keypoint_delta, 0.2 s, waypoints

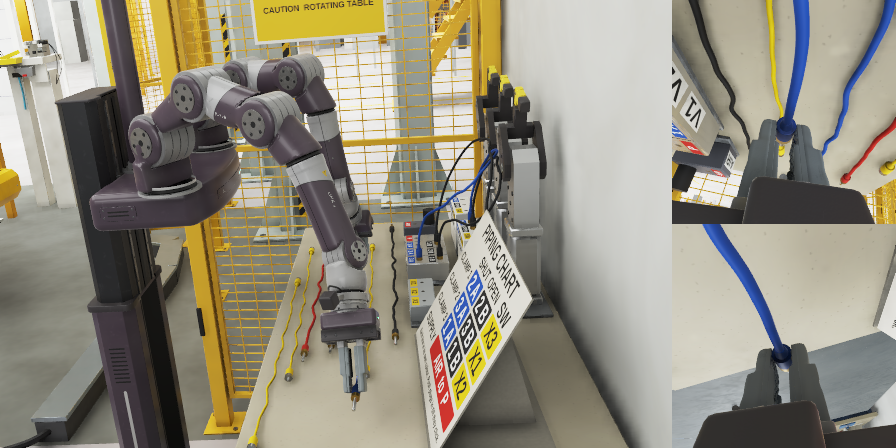R -21 631 1050, 0 82 -57, 99 -10 -13, 13. L 11 629 1696, 19 84 51, -97 8 23, 14. Base. Camera 702, -3 31 95, 100 8 0

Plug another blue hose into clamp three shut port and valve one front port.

R502473521525510515498509516 L508475521509510475484510485 B500500500
